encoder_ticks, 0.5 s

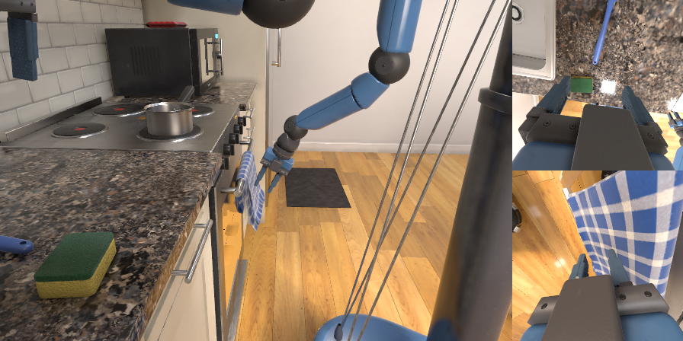R joints 29 -5 63 17 -35 -125, 403 -351 717, 44 -5 -90, 89 -9 44, 38. L joints 10 45 74 2 -109 -10, 687 321 1152, 17 0 -99, 0 -100 0, 94. Torso joints 817. Camera 346 731 1204, 7 -93 -37, -100 -8 0
2377,1994,2764,2242,1648,628,38,2167,2559,2892,2068,803,1936,94,817

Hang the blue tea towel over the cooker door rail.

2446,1870,3058,2227,1467,609,78,2167,2560,2891,2068,804,1937,94,817
